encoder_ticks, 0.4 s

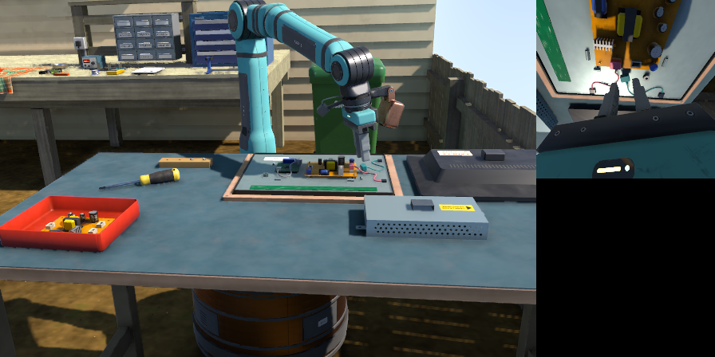R joints -35 -9 114 9 73 -75, 454 317 914, -5 14 -99, -95 -31 0, 25. Base. Camera 1706 240 1296, -93 -12 -33, -12 99 -4
1647,1944,3345,2147,2874,1190,25,0,0,2048

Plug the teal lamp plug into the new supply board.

1647,1953,3368,2150,2849,1186,25,0,0,2048
